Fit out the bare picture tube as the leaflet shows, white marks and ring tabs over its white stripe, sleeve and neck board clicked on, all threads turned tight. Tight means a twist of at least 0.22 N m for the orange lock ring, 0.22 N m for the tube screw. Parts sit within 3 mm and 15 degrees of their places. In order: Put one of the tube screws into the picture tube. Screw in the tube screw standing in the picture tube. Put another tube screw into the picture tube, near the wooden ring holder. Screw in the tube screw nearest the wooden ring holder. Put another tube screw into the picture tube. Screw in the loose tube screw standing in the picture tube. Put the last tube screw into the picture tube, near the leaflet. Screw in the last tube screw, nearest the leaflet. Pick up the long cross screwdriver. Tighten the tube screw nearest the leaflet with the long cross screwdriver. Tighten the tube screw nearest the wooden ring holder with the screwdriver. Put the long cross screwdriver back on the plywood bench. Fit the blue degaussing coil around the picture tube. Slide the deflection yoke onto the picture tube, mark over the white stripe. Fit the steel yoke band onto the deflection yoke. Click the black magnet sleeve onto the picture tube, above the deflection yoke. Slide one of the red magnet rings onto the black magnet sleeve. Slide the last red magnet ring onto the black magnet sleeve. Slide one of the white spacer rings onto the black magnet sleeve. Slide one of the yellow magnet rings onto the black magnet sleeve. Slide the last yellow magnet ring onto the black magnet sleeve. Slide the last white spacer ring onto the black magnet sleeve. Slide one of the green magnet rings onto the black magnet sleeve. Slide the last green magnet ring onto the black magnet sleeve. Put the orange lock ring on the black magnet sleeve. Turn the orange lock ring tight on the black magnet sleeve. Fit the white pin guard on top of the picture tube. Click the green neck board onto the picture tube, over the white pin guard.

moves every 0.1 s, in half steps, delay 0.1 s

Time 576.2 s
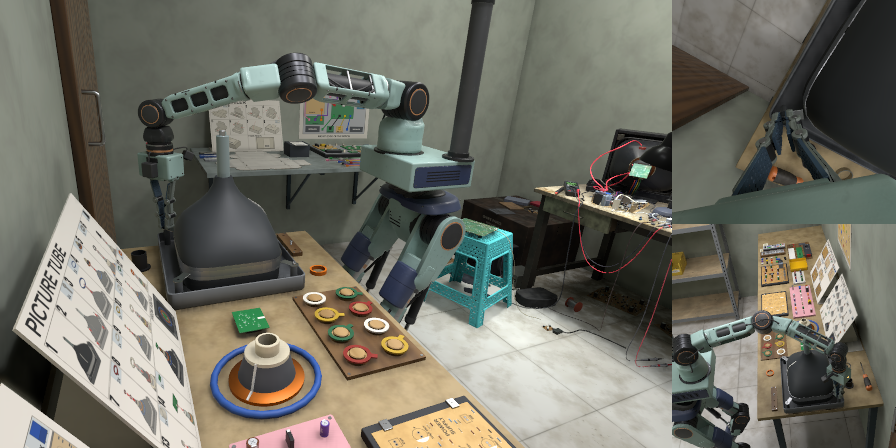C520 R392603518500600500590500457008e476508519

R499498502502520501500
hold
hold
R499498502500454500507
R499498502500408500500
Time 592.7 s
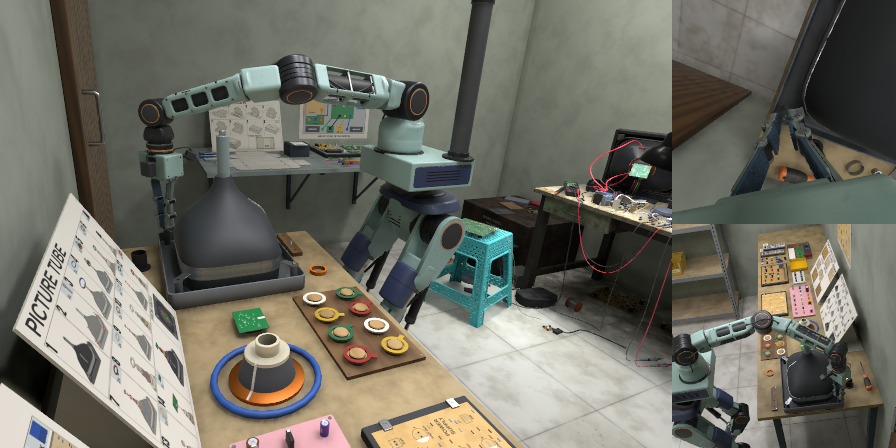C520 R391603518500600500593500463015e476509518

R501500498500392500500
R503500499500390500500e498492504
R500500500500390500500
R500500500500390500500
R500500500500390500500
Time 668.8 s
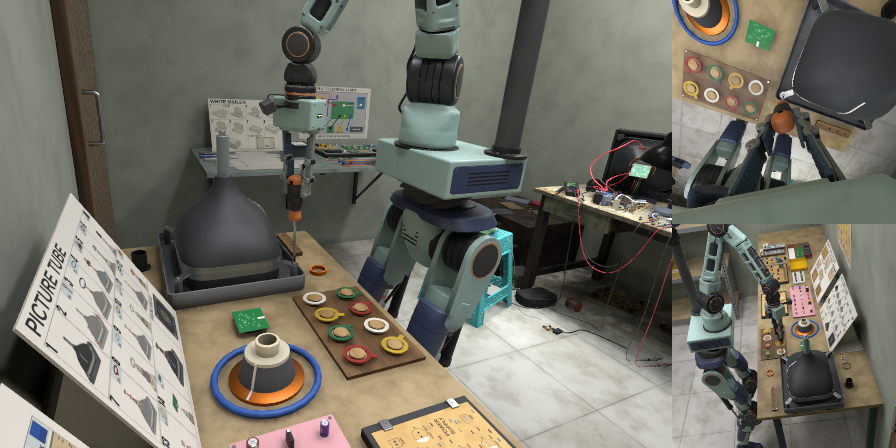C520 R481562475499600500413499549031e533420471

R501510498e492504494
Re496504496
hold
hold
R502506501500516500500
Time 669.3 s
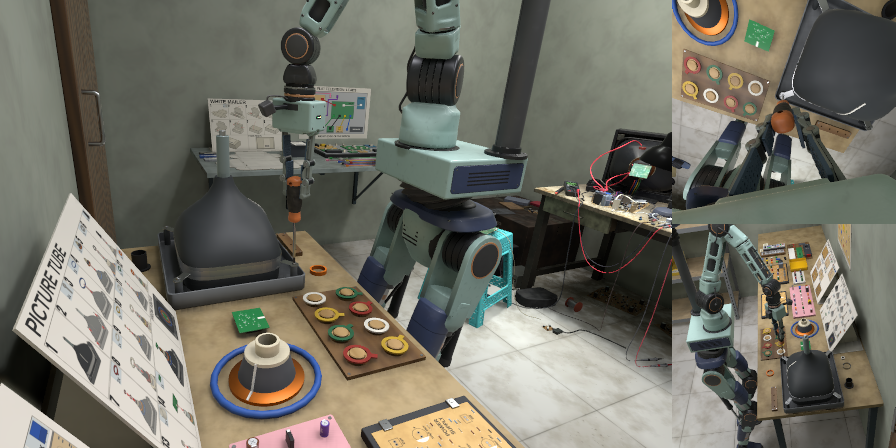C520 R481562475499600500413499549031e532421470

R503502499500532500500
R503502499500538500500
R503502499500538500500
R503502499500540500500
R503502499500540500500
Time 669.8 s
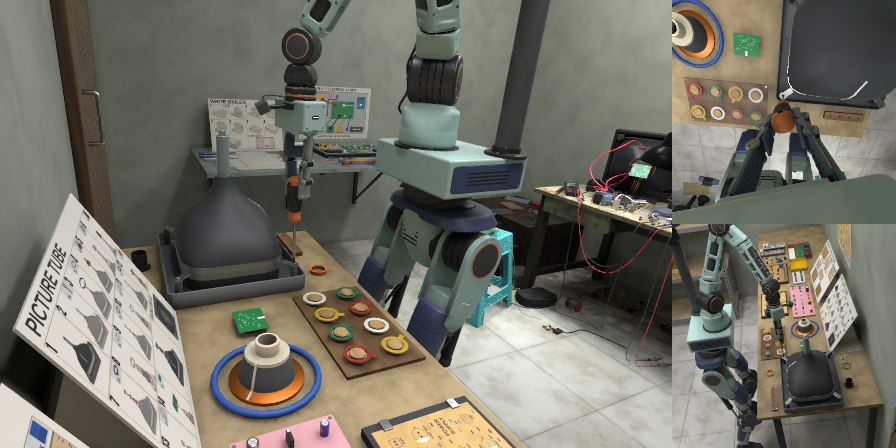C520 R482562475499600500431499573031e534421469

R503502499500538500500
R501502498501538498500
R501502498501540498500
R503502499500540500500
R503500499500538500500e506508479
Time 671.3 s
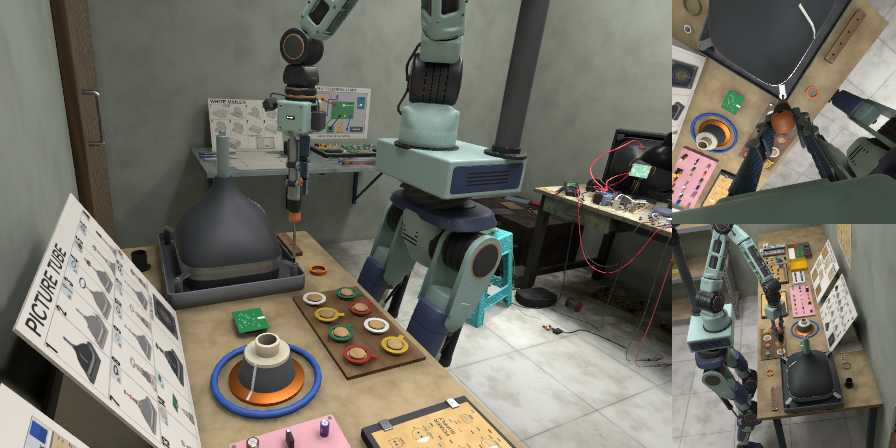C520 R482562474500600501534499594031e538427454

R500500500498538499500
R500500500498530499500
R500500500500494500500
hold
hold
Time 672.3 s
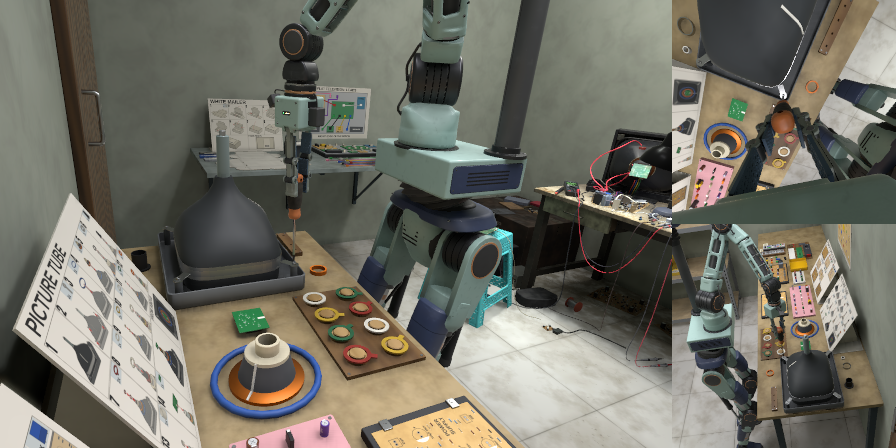C520 R482559473500600501546499589031e540427453

R466416496500490500500
R447412493501488498500
R436416494503490499500
R427420494502490501500
R424424495500488500500
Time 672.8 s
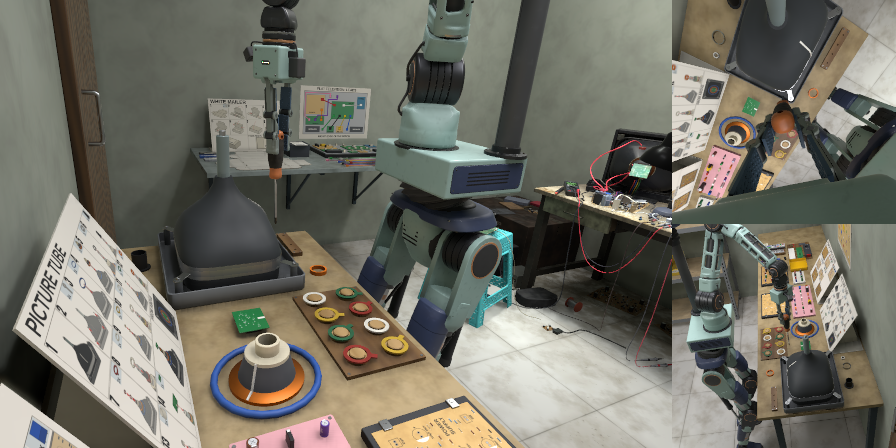C520 R469536472500600501538499592031e546424458

R420426498500488500500
R420428500499488502500e453510496
R419428501499488502500e448514496
R419430504499490502500e444516501
R419432509499490502500
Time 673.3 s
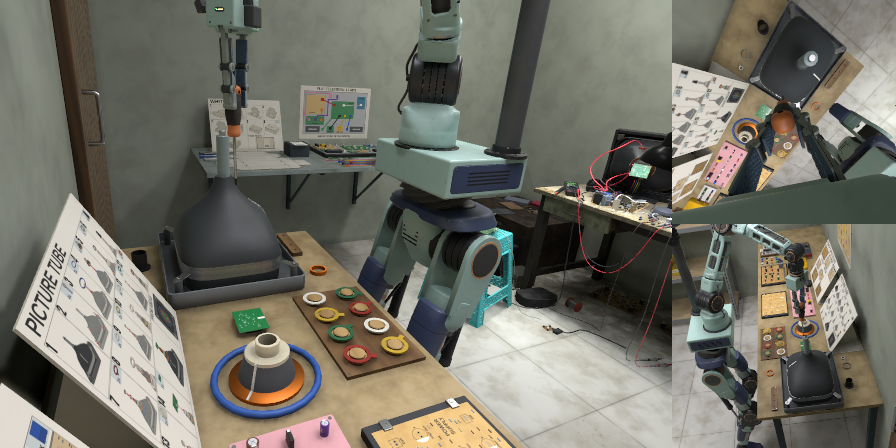C520 R448515472500600501527499596031e534426458

R419430513499488502500
R421430518499488502500
R423432524499488502500
R426432535499490502500
R432432546499490502500
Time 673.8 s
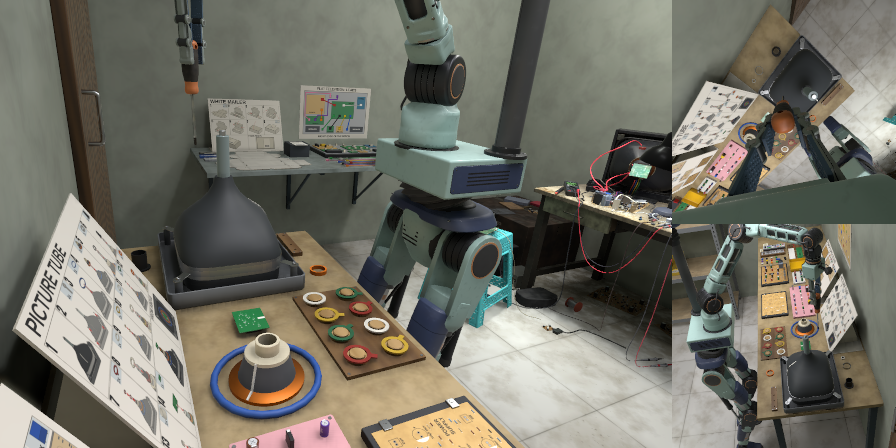C520 R426496476500600501517499599031e515432462

R444436561499488502500
R459442576499488502500
R483458590499490502500e465508552
R505478601499490502500e489494539
R526500599500488500500
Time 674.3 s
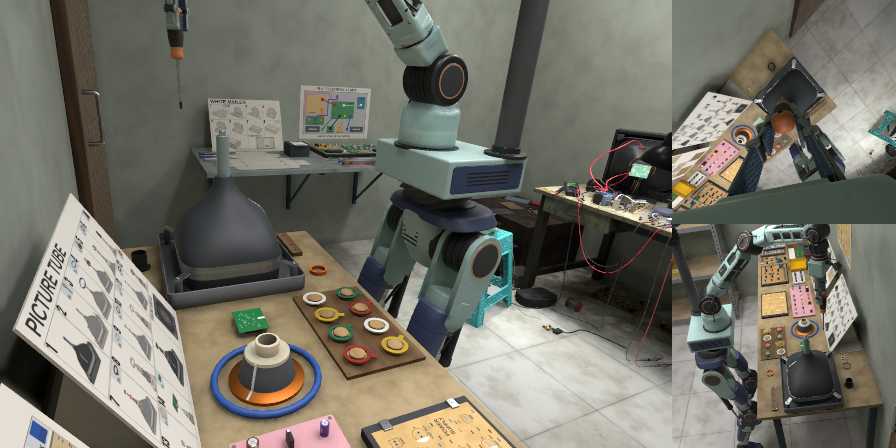C520 R415481497500600501506499600031e498437476

R542516595500488500500
R551532586502488501500
R554544579503490499500
R553554572503490499500
R552562566503488499500e527482505
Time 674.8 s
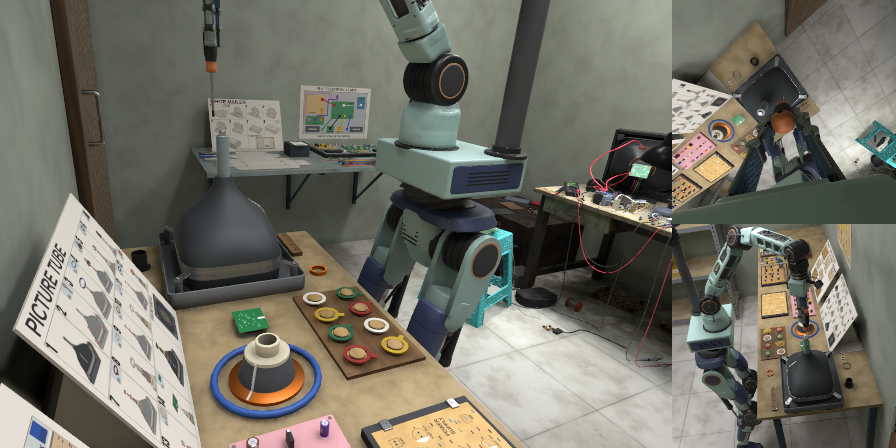C520 R428489521499600500495500600031e505430481

R552570557501488498500e521486502
R550576552500490500500e517488506
R545582548500490500500
R541588543503488499500
R534590535503488499500
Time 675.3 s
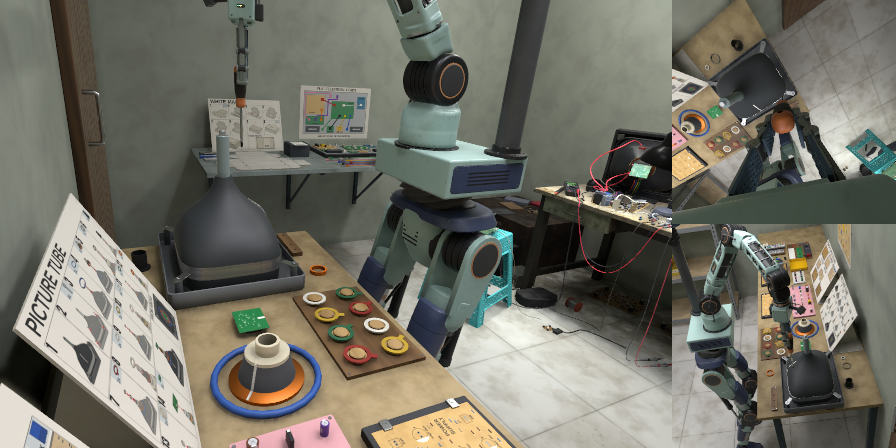C520 R441511536499600500485500599031e510426484

R533596528500488500500
R527598522500490500500e477514506
R520598519502490501500e467520503
R512594513502490501500e463522506
R508586506500490500500e464524509
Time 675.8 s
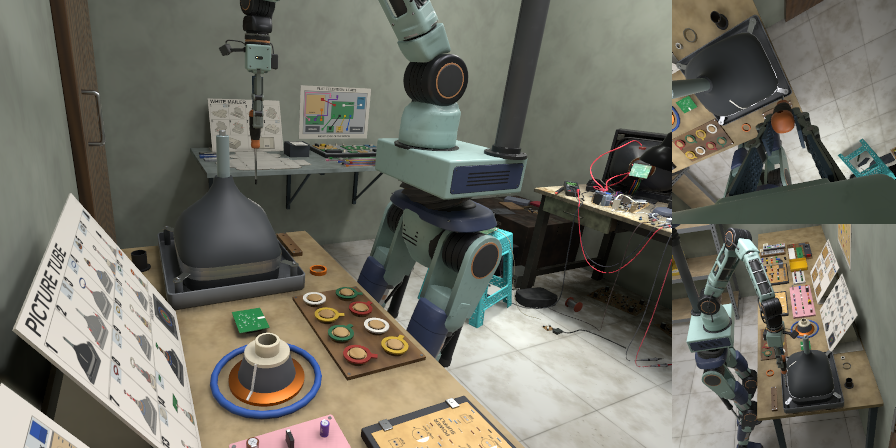C520 R448538543499600501474499596031e505429486

R505562503
R504540502500496500500
R502518501
hold
hold
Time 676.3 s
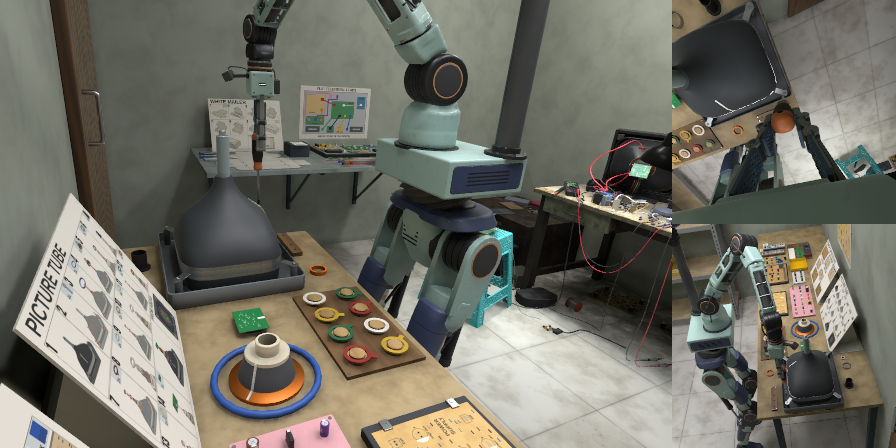C520 R449551544500600501469499595031e498433488

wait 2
R504514504
R507530508
R505536507
R504530506
R501524503
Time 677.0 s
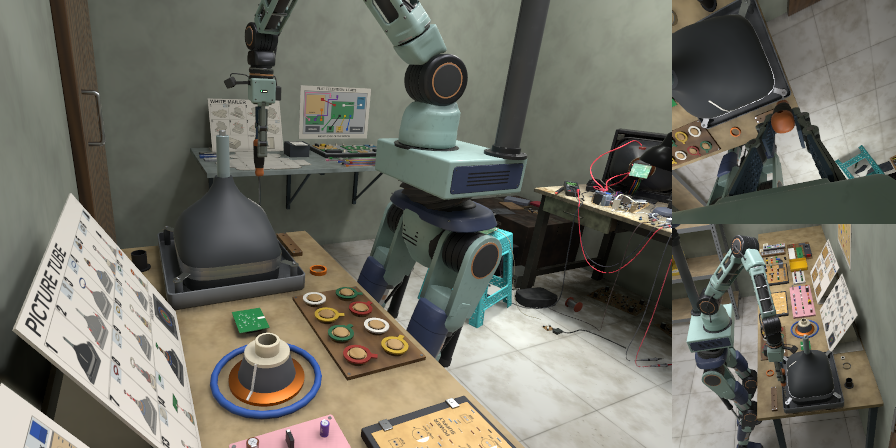C520 R450556545500600501469499595031e496435490

R497520501
R496518498
R498516499
R500508500501500503500
hold
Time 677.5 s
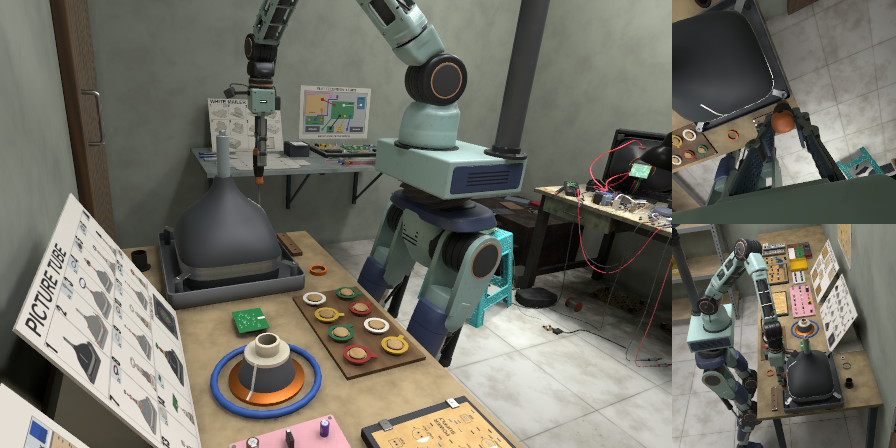C520 R450562546500600500469500595031e493438491

hold
hold
R500506500500516500500
R500506500500532500500e490512484
R499506497502538501500
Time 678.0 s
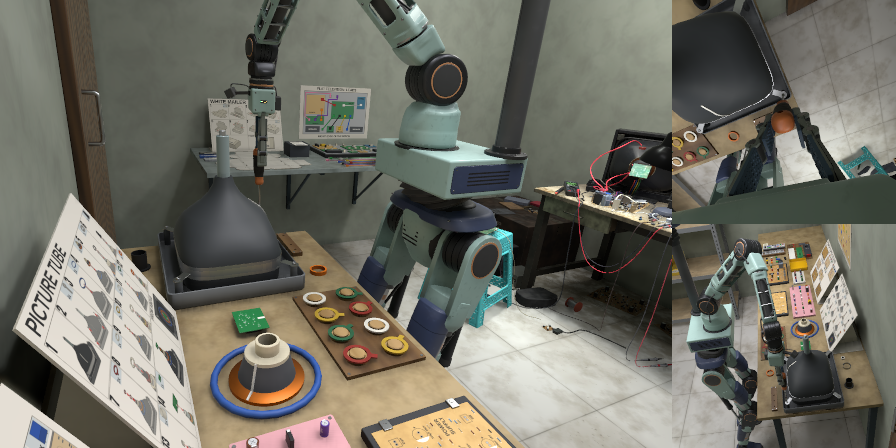C520 R450562546499600500474499597031e493438491

R500504496502540501500
R501500498501538498500
R500500500499538497500
R501500498499538497500
R501500498501538498500
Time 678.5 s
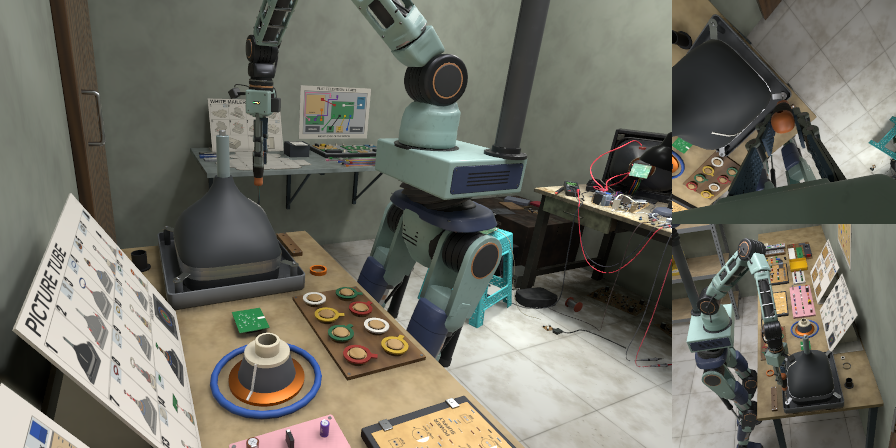C520 R450562545499600501510499599031e491440487

R501500498501538498500
R499500497499538497500e489516481
R500500500500492500500
hold
hold
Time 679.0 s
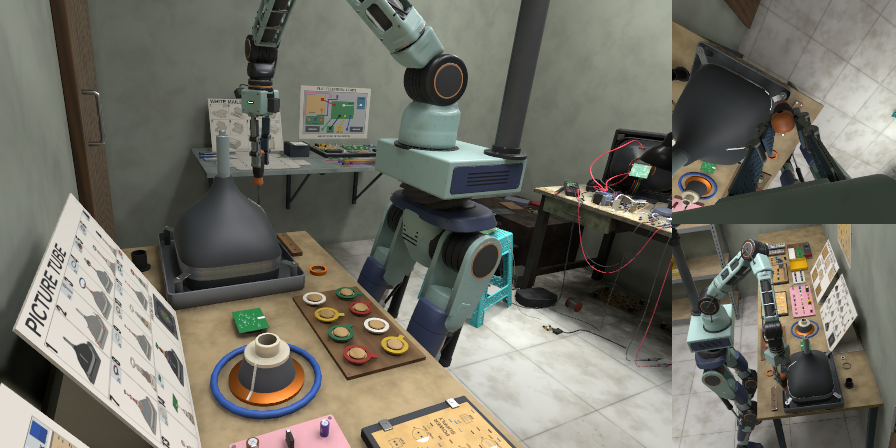C520 R450562545499600502531499595031e490442484

hold
hold
R499478502500498500500
R490456502500494500500
R462450501500482500500
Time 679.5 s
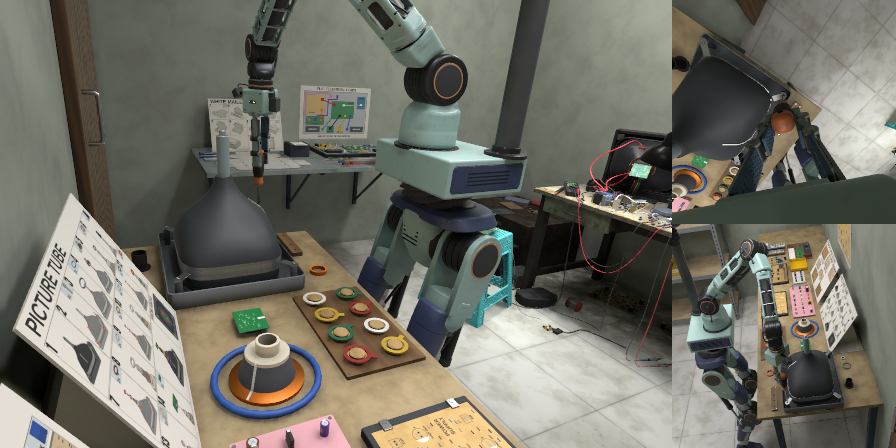C520 R450561545499600502527499596031e491441484

R430460501498470499500
R411472498498466499500
R406480491500466500500
R405484479500464500500e468534506
R407490471499464502500e469536504
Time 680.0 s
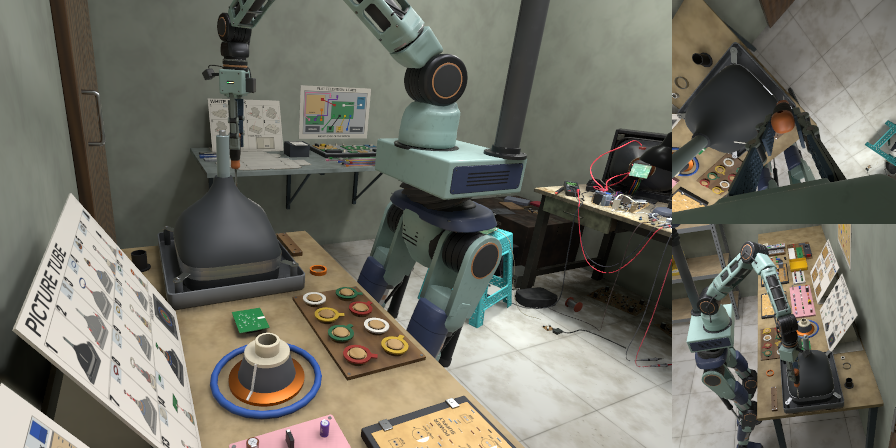C520 R431550544500600501501499600031e487444487

R409494463499466502500
R412494458499466502500
R415496450501464503500
R422502442499464502500
R431504438499466502500
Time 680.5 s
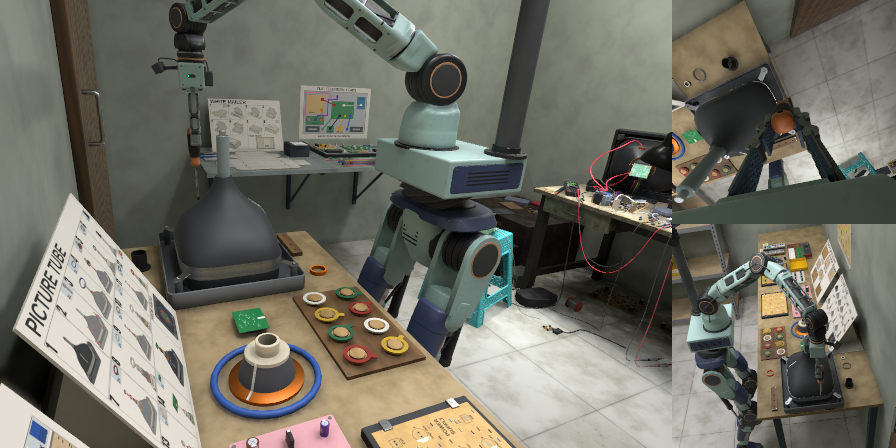C520 R406548533501600501468499595031e478455489

R440506441499470502500
R457508452499476502500e484536492
R474510467499484502500e488526492
R488506483e495510497
R497500496500498500500
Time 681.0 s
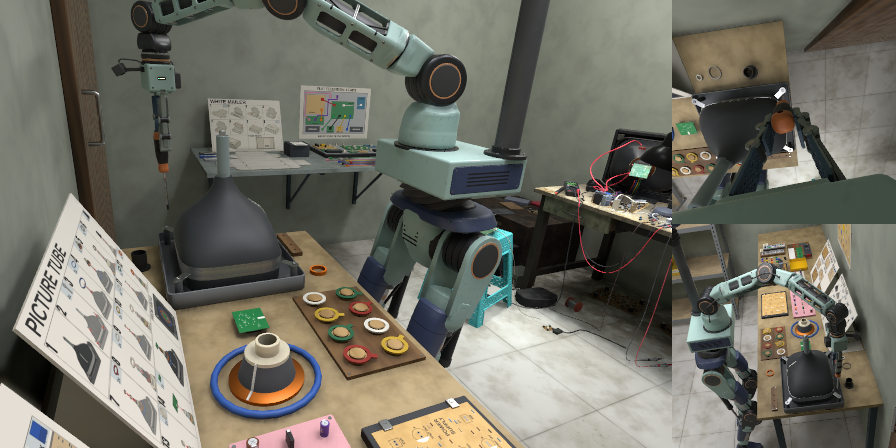C520 R392551519501600501445500583031e473465489

hold
hold
R501516503
R501532503
R501536503
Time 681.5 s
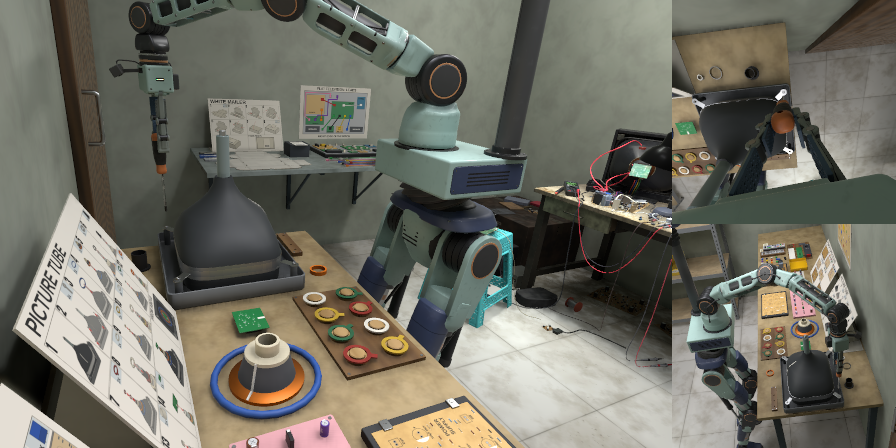C520 R392552519501600501444500583031e473466489

R501530503
R499526502
R496520500
R496518498
R500516500
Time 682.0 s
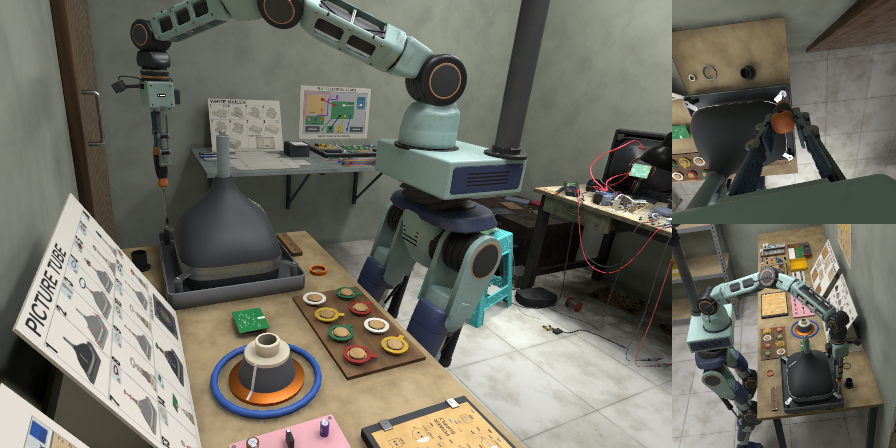C520 R392560519501600501444500583031e471469489

hold
R502502501500500500500
hold
R500502500
hold
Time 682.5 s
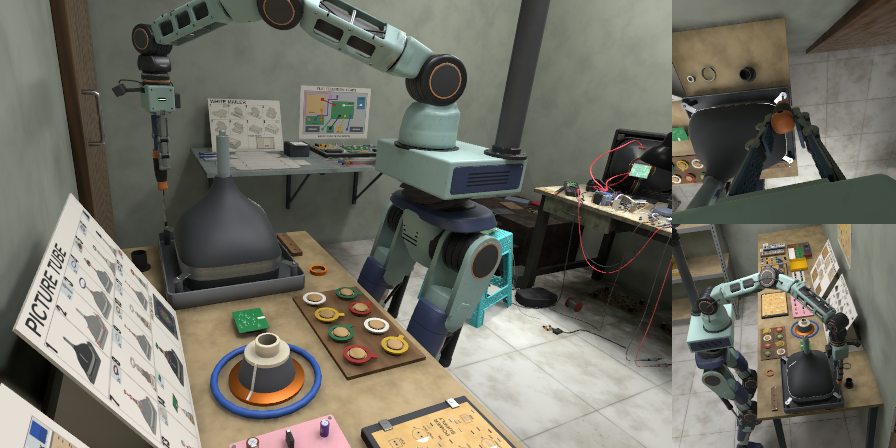C520 R392562519500600500444500583031e471470489

R500506500
R498510499
hold
hold
R499512502
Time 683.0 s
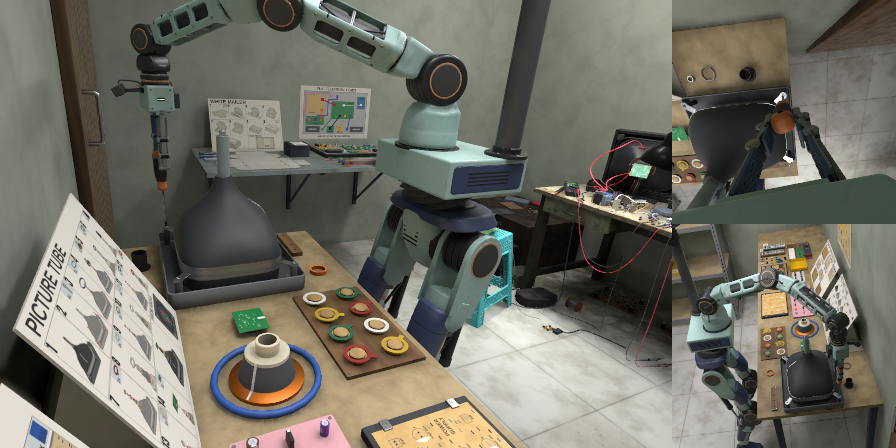C520 R391562519500600501444500583031e471470489

hold
R500512500500504500500
R500512500500516500500
R500512500500530500500
R500512500500538500500
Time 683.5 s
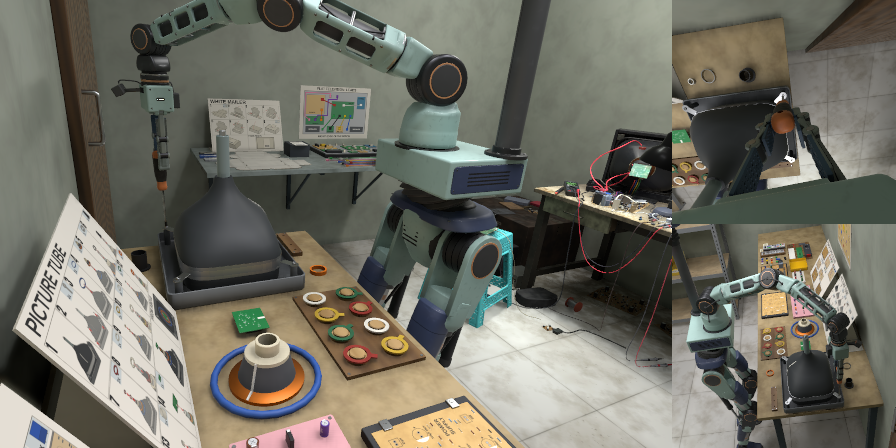C520 R391562519500600500448500586031e471471489

R500510500502538501500
R501510498502538501500
R500510500500540500500
R498510499500540500500
R498510499501538498500
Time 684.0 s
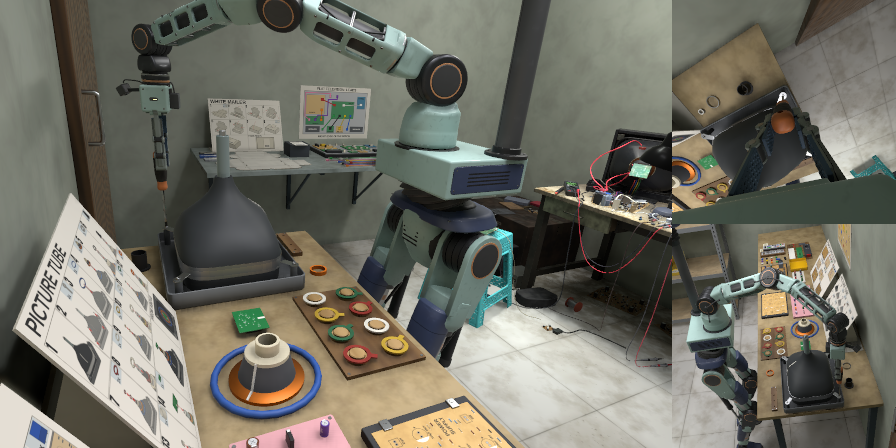C520 R392562519500600500482500598031e471471488

R498510499503538499500e497512487
R500510500502538501500e498508486
R500510500502540501500e498506490
R500510500500540500500e498510490
R500510500500540500500e498508490
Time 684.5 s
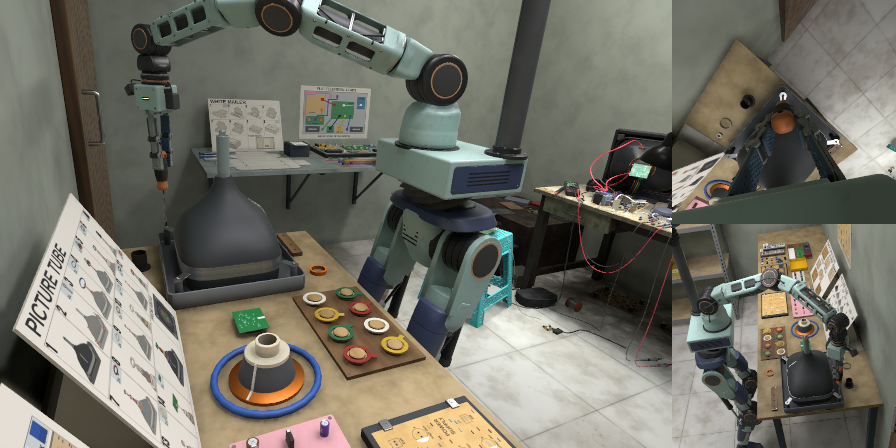C520 R392562519501600500518500598031e470473487

R501512498502538501500
R499512497502538501500
R498512499500540500500
R497510501500540500500
R500510500500538500500
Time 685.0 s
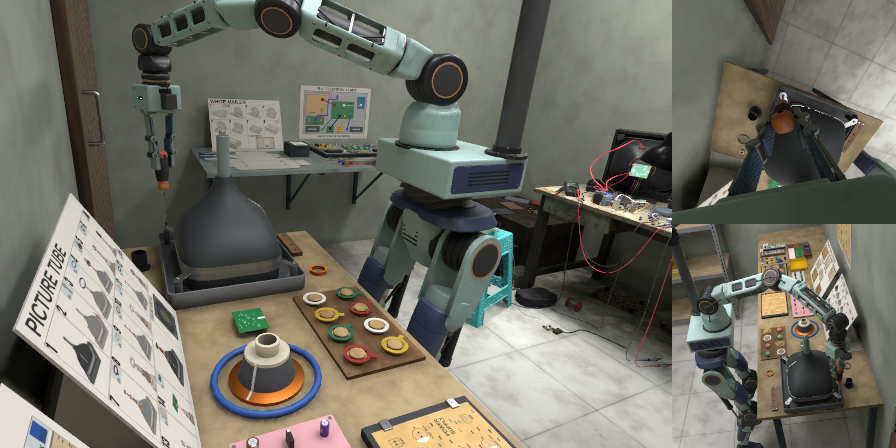C520 R392562518501600499553500585031e470474485

R500510500502538501500
R498510499500538500500
R498510499501540498500
R498510499500540500500
R500510500502540501500
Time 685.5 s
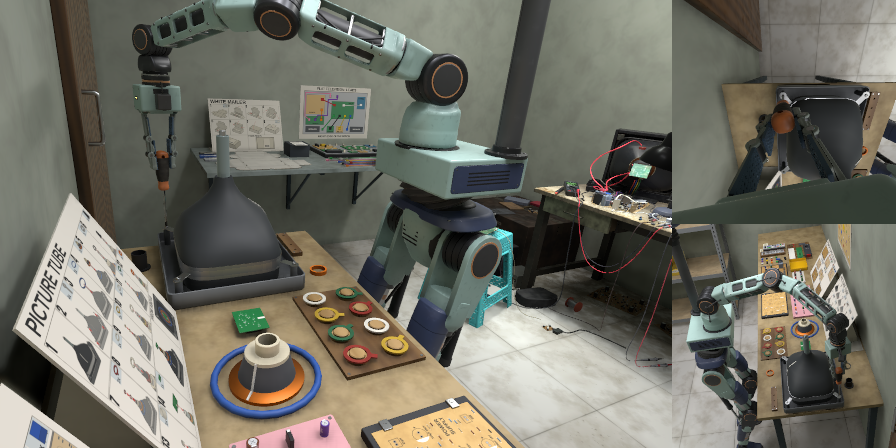C520 R392562518501600499579500561031e470475485

R498510499502540501500
R497502501500494500500
hold
hold
hold
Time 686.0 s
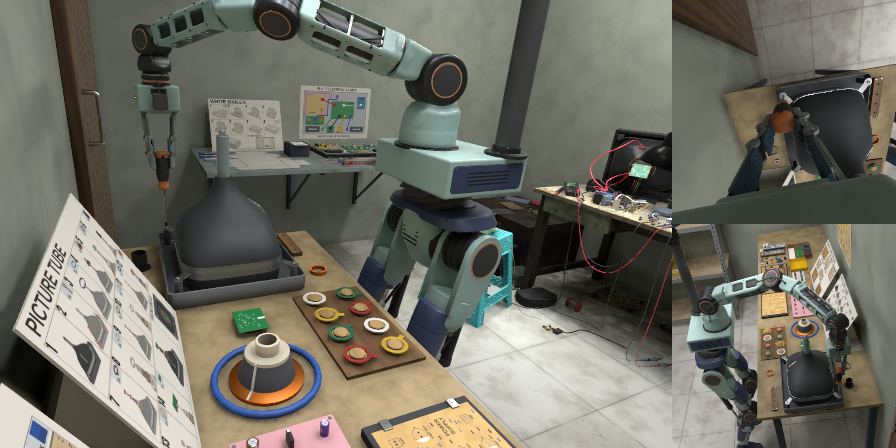C520 R392562518501600499586500552031e470475485

hold
R500478500
R498454495496502500500
R497432476489502499500
R491434455483502498500
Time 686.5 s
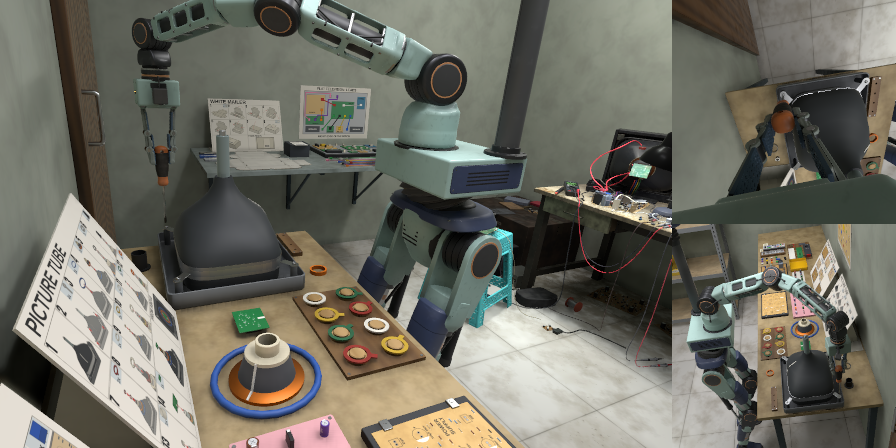C520 R392557518500600497586501551031e471472485

R486466430479502496500
R483504410479502498500
R481534405479502498500e490530493
R483548406479502498500e488540494
R482558415479502498500e488542501
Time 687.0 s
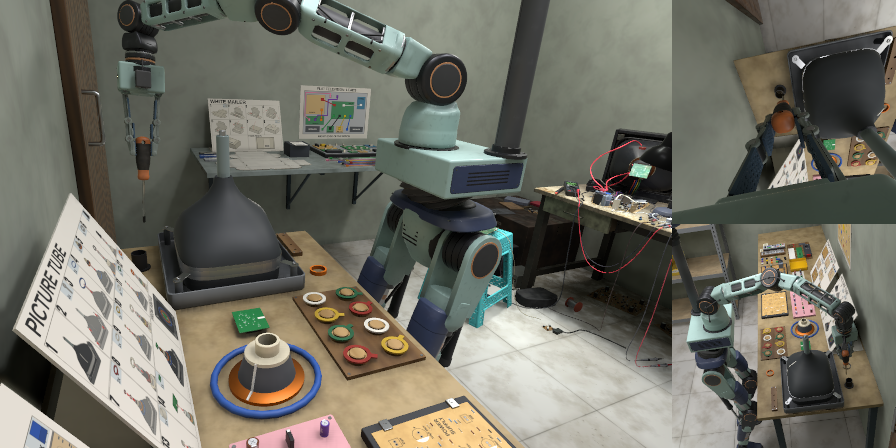C520 R388552498503598480587508549031e470473487

R483562418478502500500e487546500
R484564420478504500500
R484566420478504500500
R485566427479502501500
R487564437481502502500
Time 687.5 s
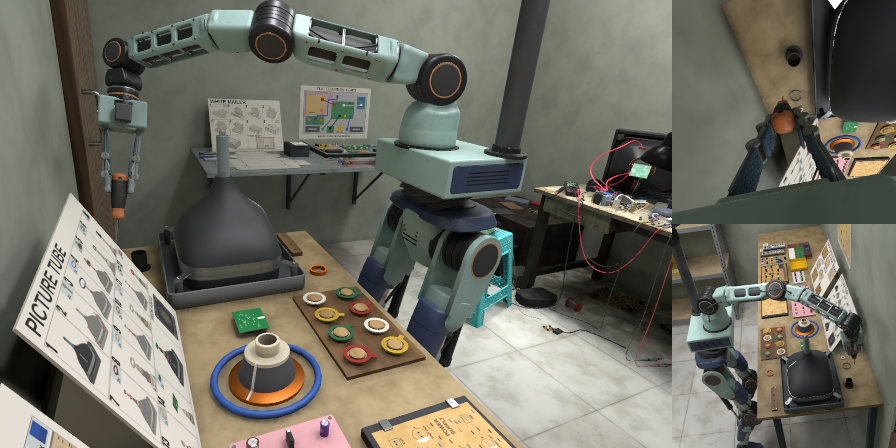C520 R384569475504592460588516544031e466487488

R490550457486502502500
R493534474490502502500
R497518487
hold
hold
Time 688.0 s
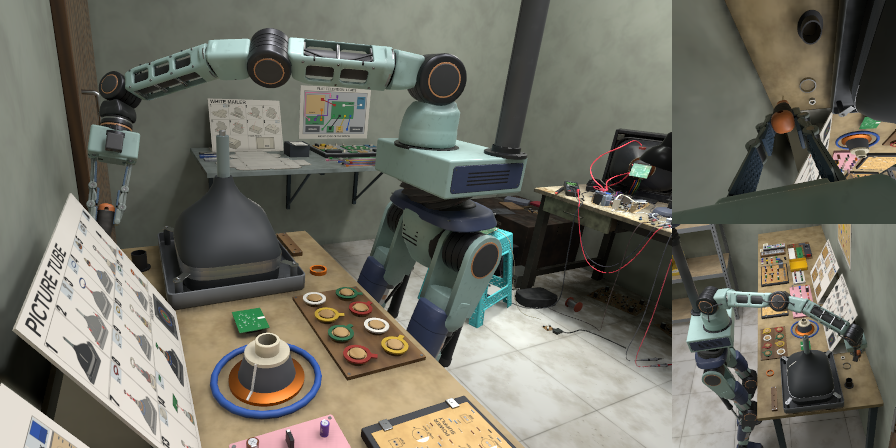C520 R382581464503587450589521541031e464498490

hold
R501506503498500499507
R500514504500500500500
R494518512505502503500
R487518521515504505500
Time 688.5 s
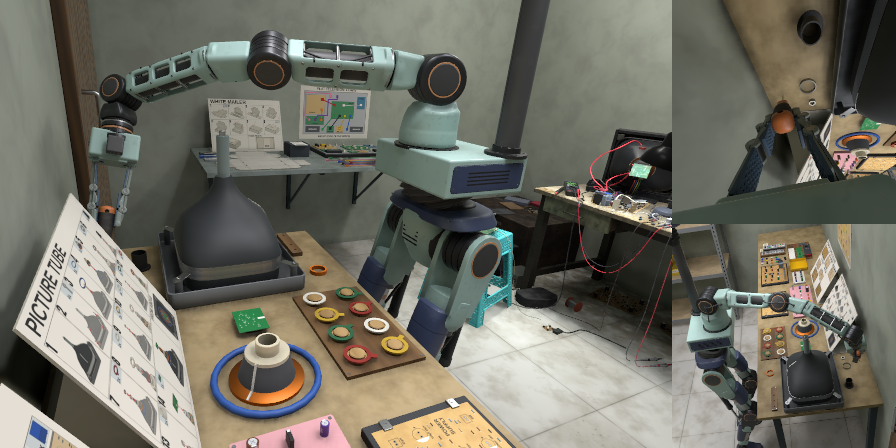C520 R382583464502587450589521541031e464499491

R484524528521504508500
R480532530526506511500
R477538531529506513500
R476544530531506514500
R474552529533508514500
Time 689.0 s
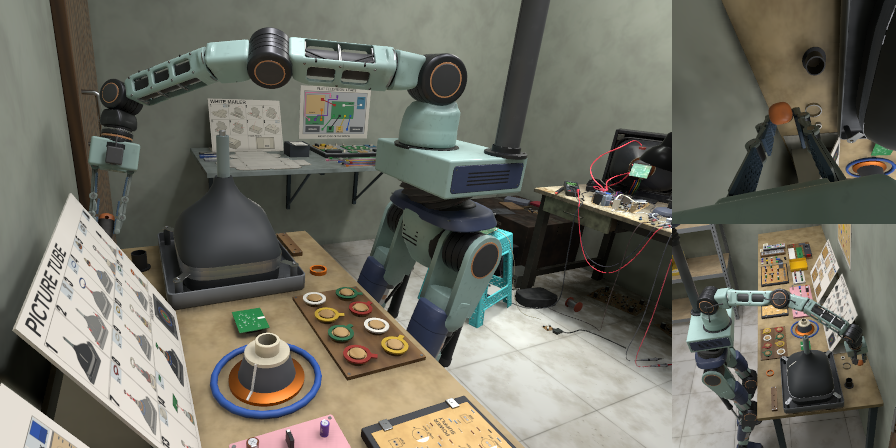C520 R377590471493594467589521541032e465498485

R476556526533508514500
R479558519533506514500
R479558514533506514500
R481556511531506514500
R484552505527506514500
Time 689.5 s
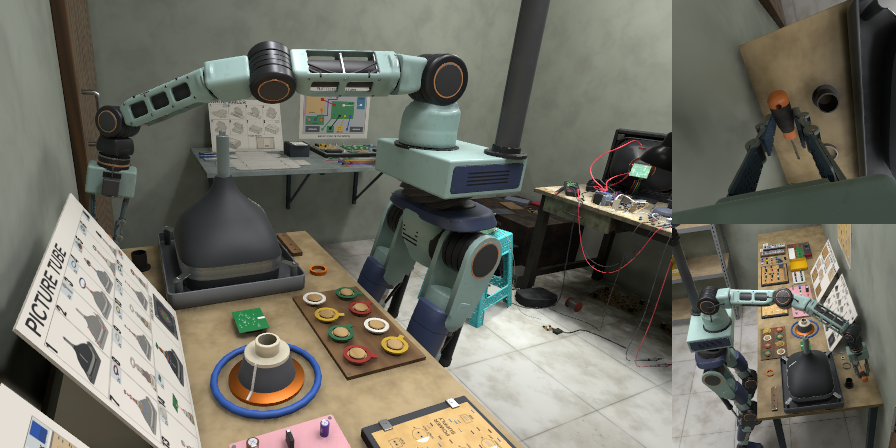C520 R371605478479598496589521541032e468506475

R488546501521506511500
R491536500518504509510
R494522499511502505500
hold
hold
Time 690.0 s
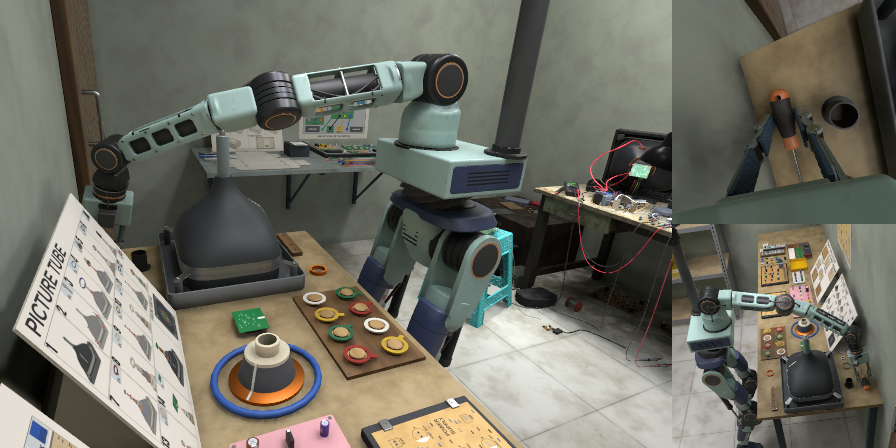C520 R368616478471595515589521541042e470519471

hold
hold
R506478496e508476471
R516452490500498500500e515446443
R530426481499488497500e520418434
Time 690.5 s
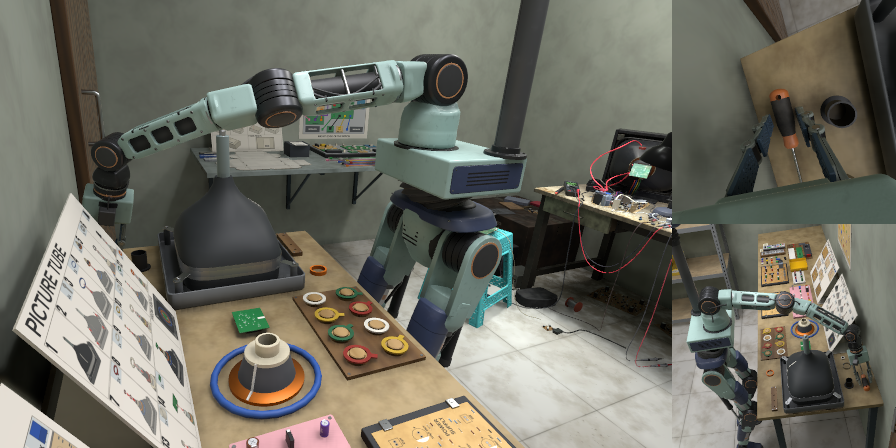C520 R369612478471594515589521541042e471517469

R543418477498478495500
R562426466498472495500
R579442455499470493500
R587456448500470491500
R589464444500472491500
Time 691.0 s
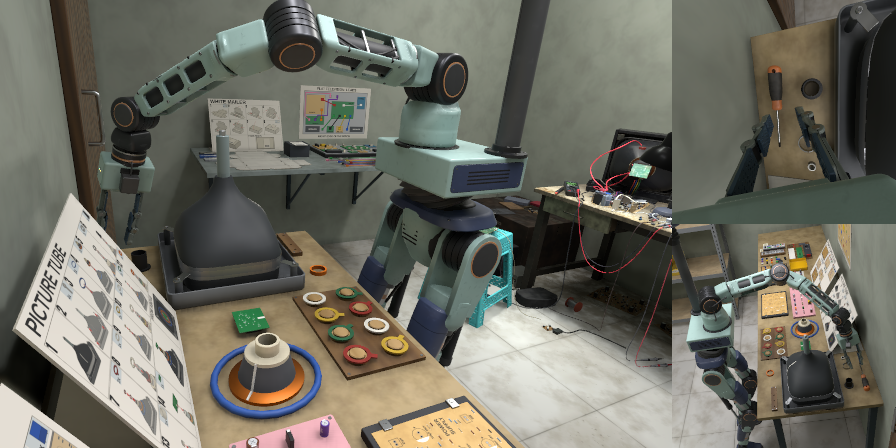C520 R385593469471596507578519560042e480489451

R591470440500472491500
R589476440500470491474
R588480437500470491500e554446473
R587484434500472491500
R586486432502470492500
